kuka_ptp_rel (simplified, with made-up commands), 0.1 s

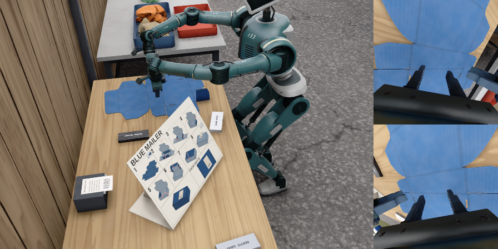R joints 98 17 -104 51 -54 72 -152, 614 -65 82, 1 44 -90, 1 -90 -44, 55. L joints 94 19 -96 52 -62 75 -149, 612 71 78, 1 -44 -90, 1 -90 44, 53. Torso joints 255. Base. Camera 698 1654 1086, -11 -78 -62, -98 18 -5

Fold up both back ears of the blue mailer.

R: PTP_REL {A1 -1.30, A2 -0.18, A3 0.23, A4 -0.28, A5 0.01, A6 -1.09, A7 -0.64}
R: GRIP(39.9)
L: PTP_REL {A1 -1.26, A2 -0.06, A3 0.21, A4 -0.06, A5 -0.01, A6 -1.22, A7 -0.58}
L: GRIP(39.1)
